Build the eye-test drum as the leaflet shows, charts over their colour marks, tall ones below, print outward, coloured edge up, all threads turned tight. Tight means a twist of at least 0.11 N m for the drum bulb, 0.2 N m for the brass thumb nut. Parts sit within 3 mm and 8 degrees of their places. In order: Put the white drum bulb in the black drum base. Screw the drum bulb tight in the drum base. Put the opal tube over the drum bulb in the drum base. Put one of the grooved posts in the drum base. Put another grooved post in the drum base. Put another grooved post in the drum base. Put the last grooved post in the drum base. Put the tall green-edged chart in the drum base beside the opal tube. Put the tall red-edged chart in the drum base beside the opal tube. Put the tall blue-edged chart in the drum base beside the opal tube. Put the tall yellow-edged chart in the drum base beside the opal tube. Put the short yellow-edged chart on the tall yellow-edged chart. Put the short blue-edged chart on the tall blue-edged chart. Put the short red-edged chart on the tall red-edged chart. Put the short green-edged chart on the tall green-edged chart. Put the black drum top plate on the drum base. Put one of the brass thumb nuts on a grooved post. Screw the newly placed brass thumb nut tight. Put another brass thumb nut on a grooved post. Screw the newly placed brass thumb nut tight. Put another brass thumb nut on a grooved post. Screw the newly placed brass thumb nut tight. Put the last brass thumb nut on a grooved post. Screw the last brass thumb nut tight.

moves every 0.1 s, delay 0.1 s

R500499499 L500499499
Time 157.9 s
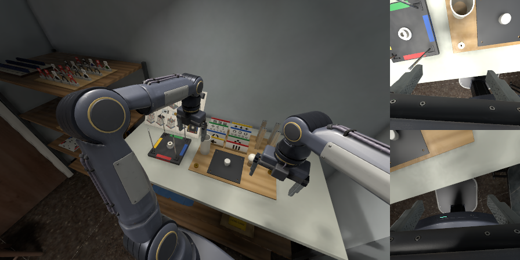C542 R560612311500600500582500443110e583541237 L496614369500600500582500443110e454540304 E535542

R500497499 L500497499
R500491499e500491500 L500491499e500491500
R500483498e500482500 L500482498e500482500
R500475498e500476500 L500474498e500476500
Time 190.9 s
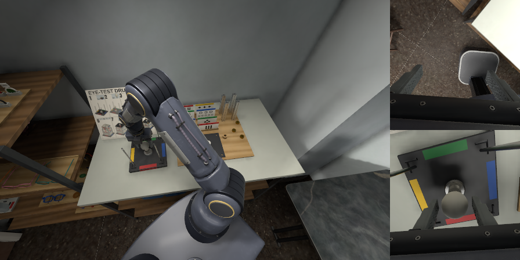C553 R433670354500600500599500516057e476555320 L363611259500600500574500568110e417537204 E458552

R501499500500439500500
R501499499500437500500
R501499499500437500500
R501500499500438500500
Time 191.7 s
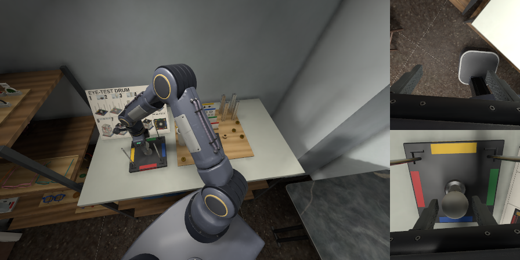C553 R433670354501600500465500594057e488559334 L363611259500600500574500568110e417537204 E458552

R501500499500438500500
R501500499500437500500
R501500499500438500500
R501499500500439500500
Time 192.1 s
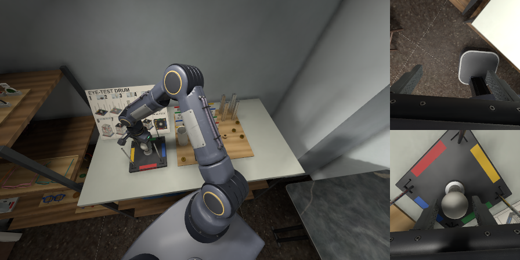C553 R433670354500600500405500531057e493562341 L363611259500600500574500568110e417537204 E458552

R501499499500438500500
R501499500500440501482
R501500500500452501500
R501500500500466500500
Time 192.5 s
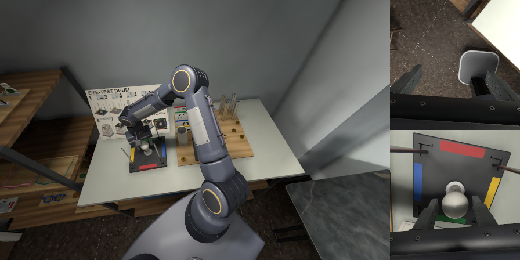C553 R433670354500600500415500447057e497567346 L363611259500600500574500568110e417537204 E458552

R501500499500481500500
R500499499
hold
hold
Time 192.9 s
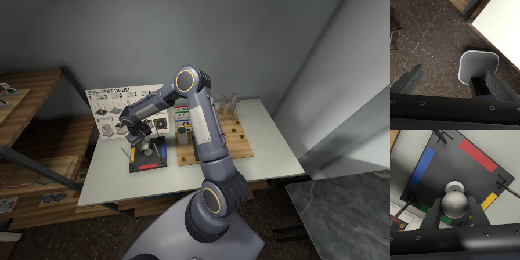C553 R433670354500600500436500423044e498568348 L363611259500600500574500568110e417537204 E458552

R501499500500500500495
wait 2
R501499500500515500500
R501499500500531500500
R501500499500546500500
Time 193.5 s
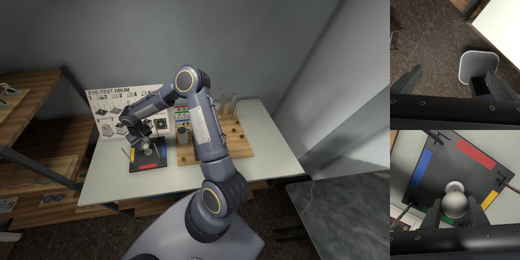C553 R433670354500600500427500432043e498568348 L363611259500600500574500568110e417537204 E458552

R501500499500556500500
R501500499500562500500
R501500499500563500500
R501500499500562500500
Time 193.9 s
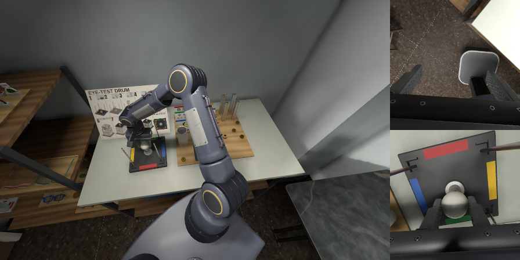C553 R433670354500600500400500504043e495564343 L363611259500600500574500568110e417537204 E458552

R501500499500563500500
R501500499500562499500
R501500500500562499500
R501500499500563500500
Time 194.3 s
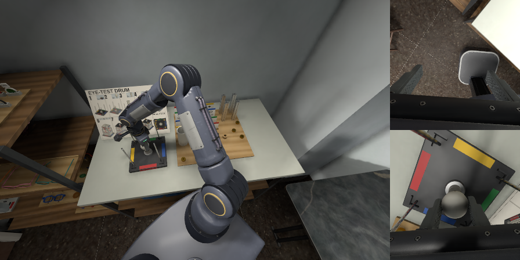C553 R433670354500600500440500580043e490560337 L363611259500600500574500568110e417537204 E458552

R501500500500562500500e485494482
R500500500500562500500
R501500500500562500500
R501500500500562500500
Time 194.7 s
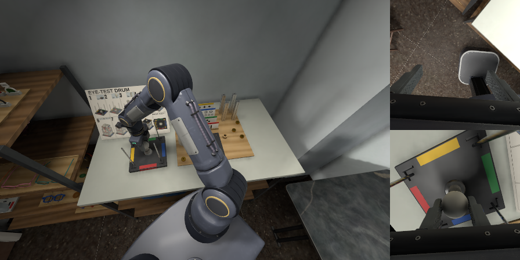C553 R433670354500600500525500597043e484557330 L363611259500600500574500568110e417537204 E458552

R501500500500562500500
R501500500500563500500
R501500500500562500500
R501500500500563500500
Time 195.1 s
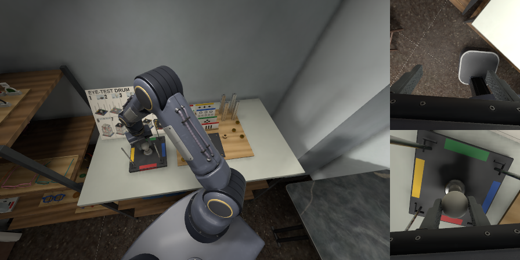C553 R433670354500600500591500542043e479556323 L363611259500600500574500568110e417537204 E458552

R501500500500562500500
R501500500500563500500
R501500500500559500500
R501500500501548500500
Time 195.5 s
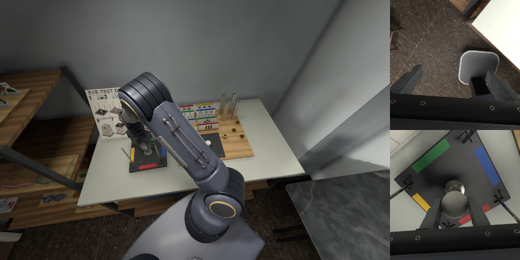C553 R433670354500600499590500457043e472556316 L363611259500600500574500568110e417537204 E458552

R501500500501533500514
R501500500500504500500
R501500500500477500500
R501500500500456500500
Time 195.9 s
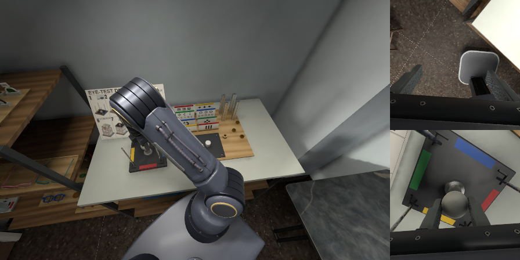C553 R433670354500600499574500433043e469557312 L363611259500600500574500568110e417537204 E458552

R502500500500445500500
R502499500500439500500
R501498500500437500500
R501499499500439500500
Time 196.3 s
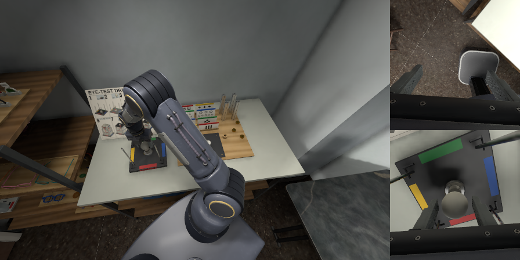C553 R433671354500600500600500504057e474556318 L363611259500600500574500568110e417537204 E458552

R501499500500438501500
R501500500500438500500
R501499500500438500500
R501499499500438500500
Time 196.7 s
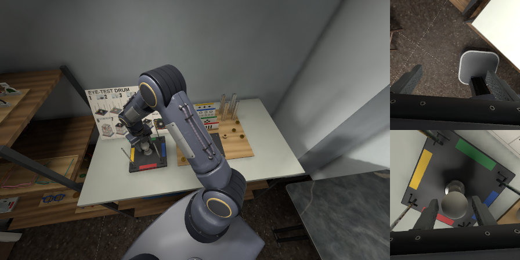C553 R433670354500600500560500580057e481556326 L363611259500600500574500568110e417537204 E458552

R501499499500438500500
R501500499500439500500
R501500500500438500500
R501499500500439500500
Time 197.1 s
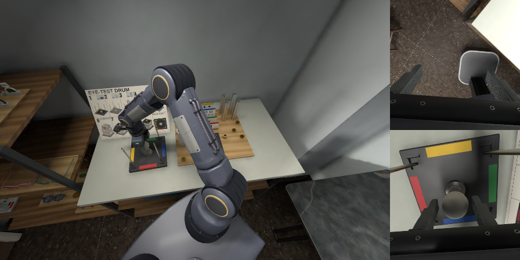C553 R433670354500600500477500597057e486558333 L363611259500600500574500568110e417537204 E458552

R501499500500439500500
R501499499500439500500
R501500499500439501500
R501500499500438500500
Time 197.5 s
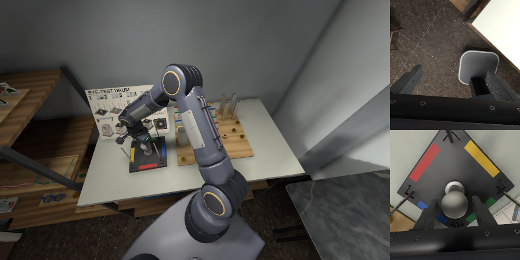C553 R433670354500600500411500545057e491561339 L363611259500600500574500568110e417537204 E458552

R501500500500440500482
R500499500500452500500
R501499500500466500500
R501499499500482500500
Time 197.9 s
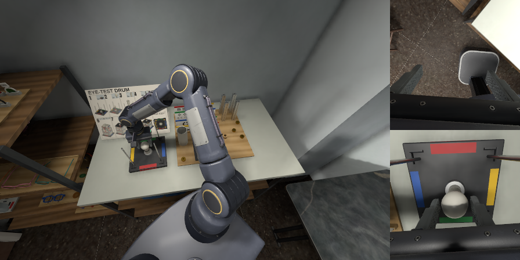C553 R433670354500600500405500470046e495565344 L363611259500600500574500568110e417537204 E458552

hold
hold
R501500499500500500495
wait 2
R501500499500514500500
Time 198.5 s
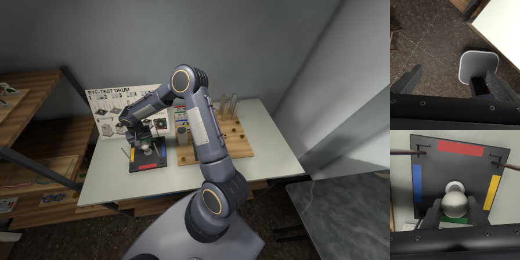C553 R433670354500600500408500461044e496566345 L363611259500600500574500568110e417537204 E458552

R501500499500529500500
R501500499500544500500
R501500499500554500500
R501500499500558500500
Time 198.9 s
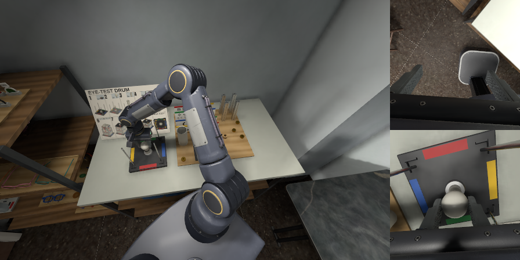C553 R433670354500600500400500506044e494564343 L363611259500600500574500568110e417537204 E458552

R501500499500559500500
R501500499500560500500
R500500499500559500500
R500500499500559500500
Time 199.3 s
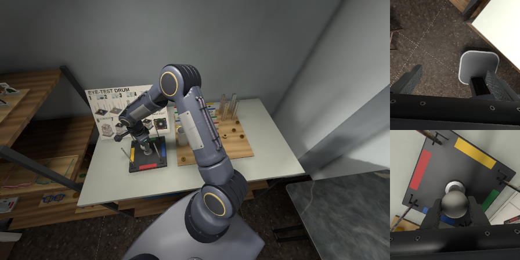C553 R433670354500600500437500578044e490560338 L363611259500600500574500568110e417537204 E458552

R500500499500560500500
R500500500500559500500
R500500500500560500500e484495482
R500500500500560500500
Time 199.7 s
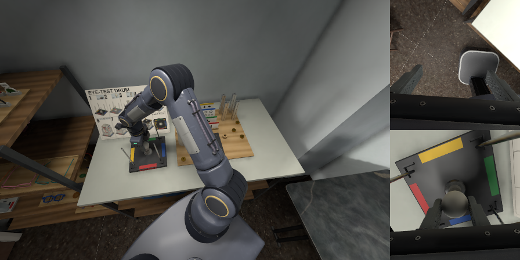C553 R433671354500600500517500598044e485558332 L363611259500600500574500568110e417537204 E458552

R500500500500559500500
R500500500500559500500
R500500500500559500500
R501500500500560500500
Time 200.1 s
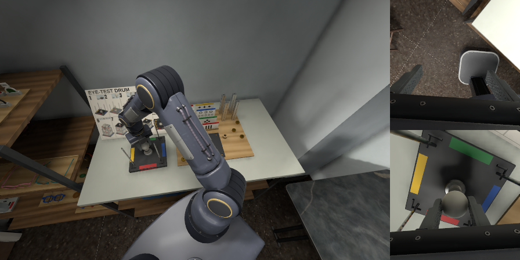C553 R433671354500600499586500552044e479556324 L363611259500600500574500568110e417537204 E458552

R501500500501558500500
R501500500501559500500
R501500500500559500500
R501500500500559500500
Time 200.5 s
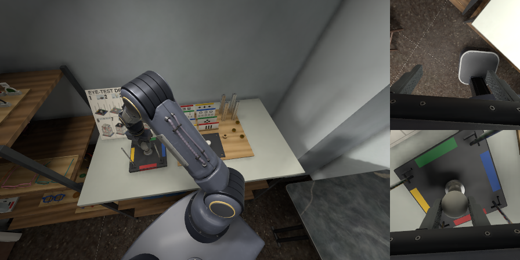C553 R433671354500600500596500471044e473556317 L363611259500600500574500568110e417537204 E458552

R501500500500559500500
R502500500500559499500
R502500500500559499500
R502500500500553499500
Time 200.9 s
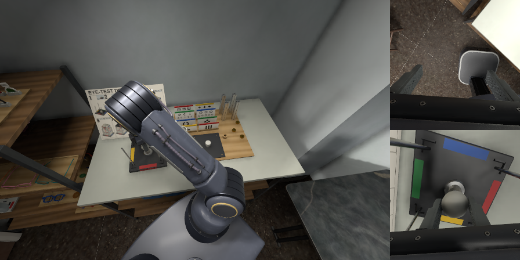C553 R433671354500600500542500409044e467557310 L363611259500600500574500568110e417537204 E458552

R502500500500547500500
R501500500500538500500
R501500500500531500500
R501500500501518500500
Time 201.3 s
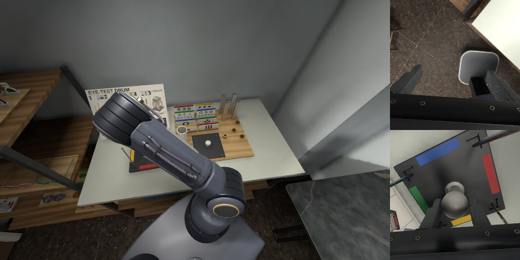C553 R433671354500600499482499402044e462560304 L363611259500600500574500568110e417537204 E458552

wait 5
R502501499
hold
hold
R501499500500500500500
hold
hold
hold
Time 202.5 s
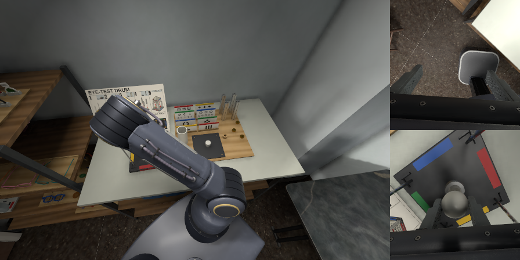C553 R433671354500600500472500404044e461561302 L363611259500600500574500568110e417537204 E458552

R501499500500500500516
hold
hold
hold
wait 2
